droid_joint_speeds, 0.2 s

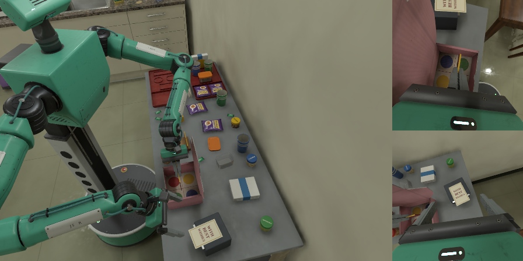R joints 70 76 -82 114 61 -45 -150, 608 -385 263, 61 19 -77, 30 -95 0, 110. L joints 71 11 -98 96 56 -53 -152, 527 -152 141, 21 -46 -86, -91 -42 -1, 2. Torso joints 761. Base. Camera 777 -700 1045, -19 66 -73, 97 22 -5

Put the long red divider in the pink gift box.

[0.00, 0.00, 0.00, 0.01, -0.01, -0.01, 0.01, 0.00, -0.01, -0.14, 0.00, -0.27, 0.09, 0.07, -0.14, 1.00, 0.000, 0.000, 0.000, 0.00]
